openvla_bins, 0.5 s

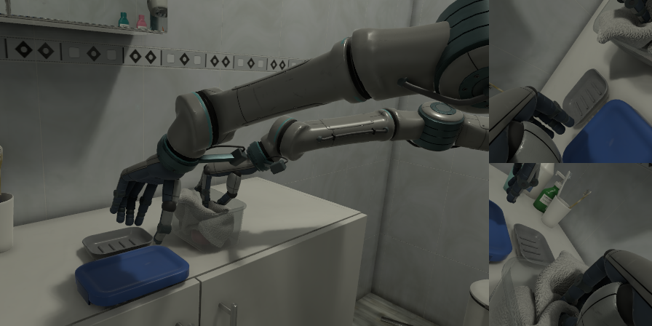R -73 92 842, -34 91 25, -94 -34 -2, 0, tips 16 40 121, 23 56 121, 3 54 124, -13 56 122, -28 87 105. L -160 104 655, -24 97 7, 65 22 -73, 65, tips 15 -7 122, 21 -88 123, 4 -88 123, -13 -89 119, -28 -89 104. Camera 1167, 6 -97 -24

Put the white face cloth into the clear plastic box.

129 125 127 129 129 127 217 128 100 127 125 151 126 130 146 123 129 139 126 128 128 128 128 128 128 128 128 128 181 128 128 128 128 128 128 128 128 128 128 128 128 128 128 128
